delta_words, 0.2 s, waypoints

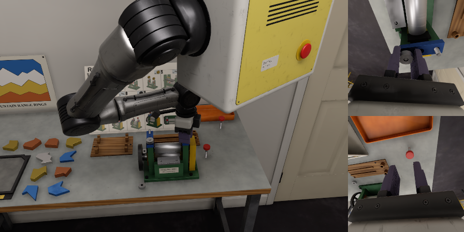R 199 642 1123, 0 100 0, 100 0 8, 30. L 37 650 804, 1 100 0, 27 0 96, 23. Base. Camera 830, 0 57 82, 100 1 0

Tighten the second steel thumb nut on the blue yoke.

R right 0 L right 0 cw 27 close 23 B500500500
